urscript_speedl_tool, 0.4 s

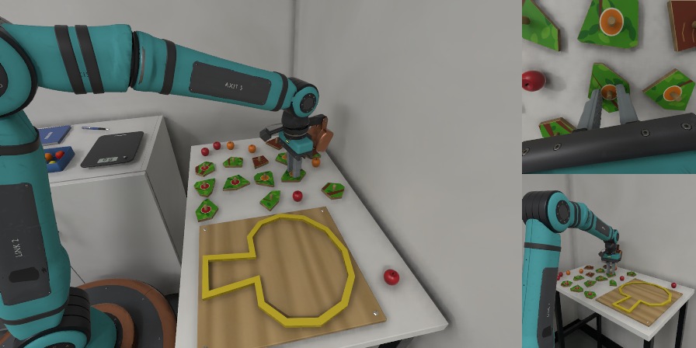R 80 461 621, 0 100 0, -41 0 91, 22. Base. Camera 483, -2 60 80, 100 4 0

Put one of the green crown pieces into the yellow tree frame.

speedl(in_tool([0.001, 0.000, -0.002, 0.00, 0.00, 0.00]), a=5)
rq_move(203)
set_base([0.000, 0.000, 0.000])
